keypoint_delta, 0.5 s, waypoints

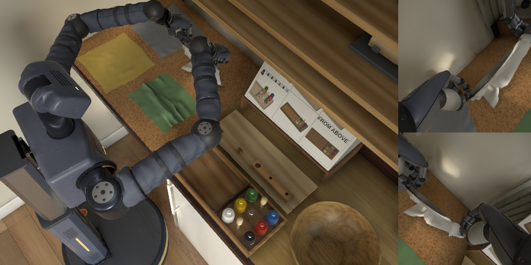R 58 1156 971, 0 100 0, 64 0 77, 0, tips 18 46 121, 22 61 125, 7 57 125, -10 43 56, -22 41 51. L -66 1194 1131, 0 100 0, -87 0 -50, 0, tips 17 -49 121, 28 -56 126, 2 -50 123, -10 -43 56, -22 -42 51. Base. Camera 1332, 0 87 50, 100 0 0

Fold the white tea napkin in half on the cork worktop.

R503480497500501499500501499t502524487i499483493m499487492r500500500l501500501 L497448498500499500500499500t502477487i493517492m503510494r500501500l500500500 B500500500
